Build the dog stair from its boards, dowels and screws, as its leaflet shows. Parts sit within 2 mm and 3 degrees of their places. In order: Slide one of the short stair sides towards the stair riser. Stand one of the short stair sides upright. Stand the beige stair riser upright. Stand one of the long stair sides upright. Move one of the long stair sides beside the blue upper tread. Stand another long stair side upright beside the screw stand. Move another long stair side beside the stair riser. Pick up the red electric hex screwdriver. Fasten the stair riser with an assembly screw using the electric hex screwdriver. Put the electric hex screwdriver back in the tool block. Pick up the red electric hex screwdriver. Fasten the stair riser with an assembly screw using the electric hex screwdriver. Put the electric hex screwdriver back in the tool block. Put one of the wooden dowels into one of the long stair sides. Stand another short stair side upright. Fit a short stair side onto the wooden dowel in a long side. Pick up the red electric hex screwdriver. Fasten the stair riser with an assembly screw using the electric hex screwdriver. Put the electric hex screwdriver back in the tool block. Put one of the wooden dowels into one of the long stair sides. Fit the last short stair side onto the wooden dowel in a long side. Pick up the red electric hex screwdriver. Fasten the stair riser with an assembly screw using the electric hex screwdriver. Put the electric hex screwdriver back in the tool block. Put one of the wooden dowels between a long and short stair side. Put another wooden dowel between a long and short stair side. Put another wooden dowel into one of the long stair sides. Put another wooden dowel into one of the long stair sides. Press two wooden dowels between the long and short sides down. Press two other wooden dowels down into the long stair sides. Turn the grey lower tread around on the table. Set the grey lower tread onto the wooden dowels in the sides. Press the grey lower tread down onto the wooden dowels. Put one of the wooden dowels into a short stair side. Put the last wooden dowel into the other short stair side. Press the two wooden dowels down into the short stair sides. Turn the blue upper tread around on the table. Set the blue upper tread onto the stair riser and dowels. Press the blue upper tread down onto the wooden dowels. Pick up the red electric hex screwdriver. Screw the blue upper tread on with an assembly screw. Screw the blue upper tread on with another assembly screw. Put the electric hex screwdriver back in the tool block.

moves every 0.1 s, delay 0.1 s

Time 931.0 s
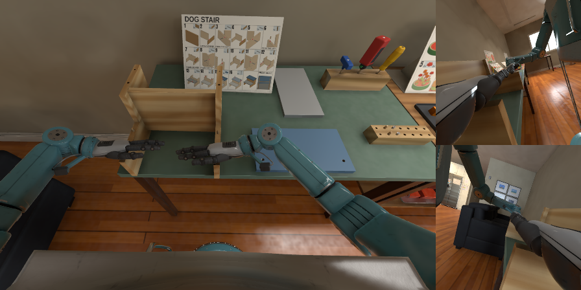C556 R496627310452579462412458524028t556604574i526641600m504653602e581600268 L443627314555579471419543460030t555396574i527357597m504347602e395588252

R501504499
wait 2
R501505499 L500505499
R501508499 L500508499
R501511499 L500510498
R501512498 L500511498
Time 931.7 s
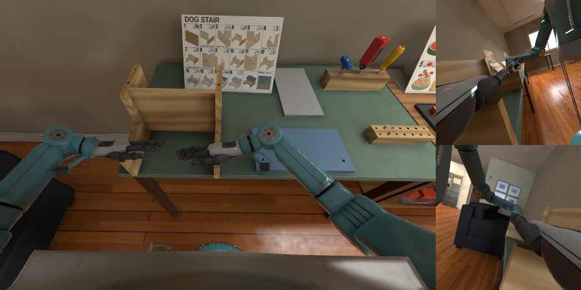C556 R496628310452579462412458523029t556604574i526641600m504653602e581600268 L442628314554579472418542461030t555396574i527357597m504347602e395588253

R501514498 L501513498
R501515498 L501513498
R502515498 L500513498
R502516498 L500514498
R501516498 L501515498
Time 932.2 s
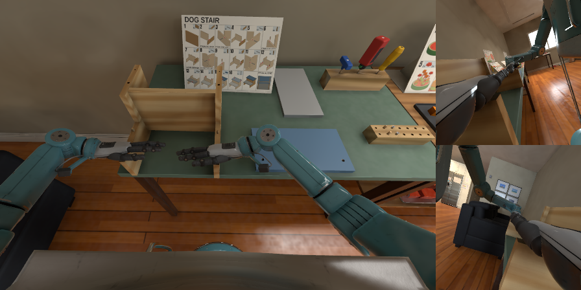C556 R496630311453580463412458523029t556604574i526641600m504653602e580600269 L442630315554580473418542461030t555396574i527357597m504347602e395589253

R501516497
R501517497 L501515497
R501517497
R501517497 L501515497
R502518497 L501516497
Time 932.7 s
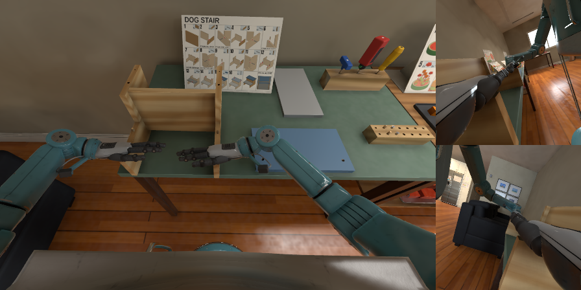C556 R495631311453581464412458522029t556604574i526641600m504653602e580600269 L442631315553581474418542462030t555396574i527357597m504347602e395589253

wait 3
R501517497 L501515497
R501518497 L501516497
R501519497 L501517497
R501520497 L501518497495500497500
R501521496 L501519497
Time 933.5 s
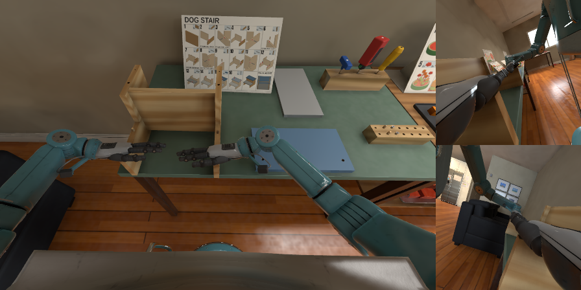C556 R495631312453581465412458522029t556604574i526642600m504653602e580600269 L442631315553581475418542462030t555396574i527357597m504347602e395589254

R501522496 L501520497
Lt499500500
hold
hold
R502510496 L501508496t500499500
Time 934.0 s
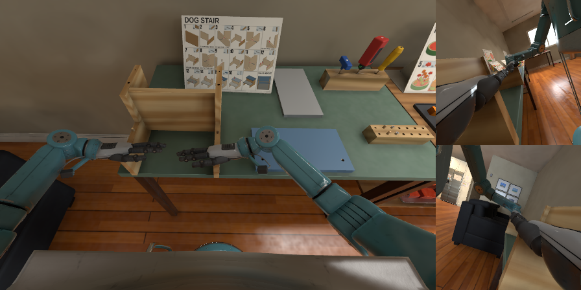C556 R495631312453581466412458522029t556604574i526642599m504653602e580600269 L442632316553582476418542462029t554396574i527357597m504347602e395589254

R502498496 L501496496
R501487496 L501485497t501500500
R500478497 L501477497
R500482498 L501482498
L500493500
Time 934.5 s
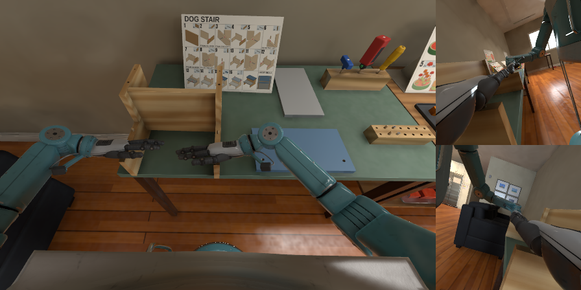C556 R496625309453580462412459523029t556604574i526642599m504653602e582600268 L442624313554579472418542460029t555396574i527357597m504347602e394588251

hold
hold
hold
R501489501 L500490500
R502477501 L498478500
